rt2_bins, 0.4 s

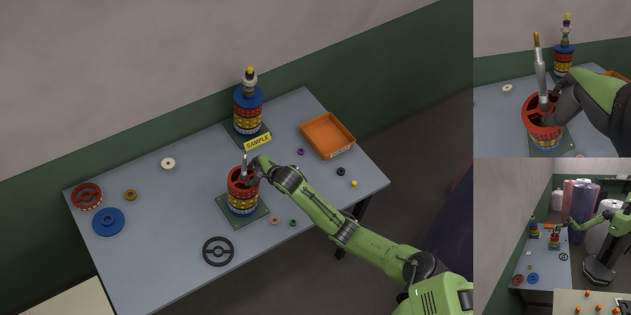R 647 -387 208, 53 15 -84, 29 -96 1, 29, tips 14 16 124, 15 78 126, 6 43 74, -10 40 65. Base. Camera 350 484 1590, 21 -54 -81, -92 -39 2

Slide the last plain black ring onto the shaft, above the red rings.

0 101 119 137 128 129 112 177 128 128 128 128 128 128 128 128 128 128 128 129 128 128 128
